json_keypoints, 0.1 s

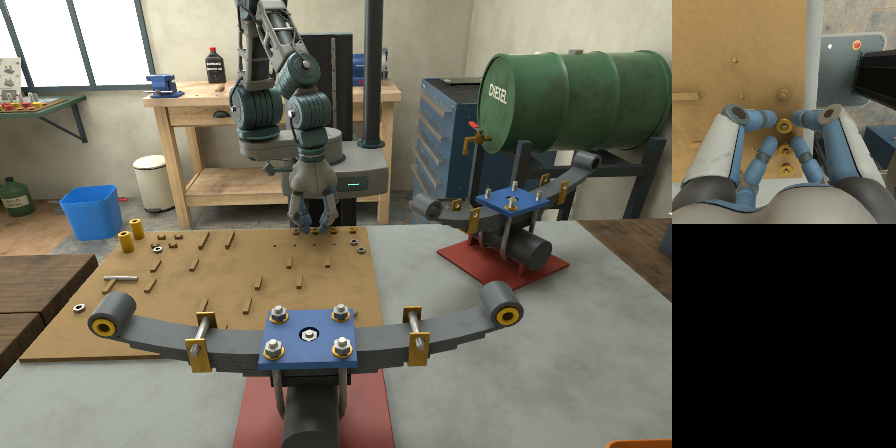R 353 -6 37, 0 0 -100, -67 74 0, 34, tips 0 -27 158, 27 0 158, 0 27 158, -26 0 157. Base. Camera 1216 36 487, -89 1 -46, 2 100 -2
{"arm": {"points": [353.8, -6.2, 157.1, 371.7, -26.2, 37.0, 335.0, 14.0, 37.2], "thumb": [0.0, -26.6, 157.7], "index": [26.5, 0.0, 157.9], "middle": [0.0, 26.9, 157.8], "ring": [-26.2, 0.0, 157.3]}, "base": [0.0, 0.0, 0.000]}

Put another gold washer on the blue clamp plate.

{"arm": {"points": [352.7, -5.8, 146.0, 371.0, -25.7, 25.9, 334.1, 14.7, 26.1], "thumb": [0.0, -26.7, 157.7], "index": [27.3, 0.0, 157.9], "middle": [0.0, 26.6, 157.8], "ring": [-26.0, 0.0, 157.3]}}
